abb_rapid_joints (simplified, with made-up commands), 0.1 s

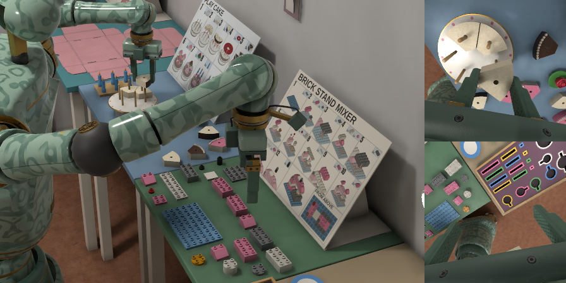R joints 135 41 -102 61 -126 137 149, 603 -356 339, 0 0 -100, 0 -100 0, 110. L joints 117 99 -100 111 127 -114 -56, 381 525 129, 0 -1 -100, 97 -26 0, 45. Torso joints 195. Base. Camera 461 -1454 1081, 6 86 -51, 100 -6 1
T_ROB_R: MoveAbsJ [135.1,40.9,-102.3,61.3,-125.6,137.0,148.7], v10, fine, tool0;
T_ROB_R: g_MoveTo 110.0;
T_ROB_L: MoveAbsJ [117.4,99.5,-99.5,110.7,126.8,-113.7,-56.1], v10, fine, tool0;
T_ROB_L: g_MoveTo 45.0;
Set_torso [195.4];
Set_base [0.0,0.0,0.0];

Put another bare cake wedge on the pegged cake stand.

T_ROB_L: MoveAbsJ [117.3,99.4,-99.7,110.5,126.5,-113.2,-56.5], v10, fine, tool0;
T_ROB_L: g_MoveTo 40.0;
Set_base [0.2,0.0,0.0];
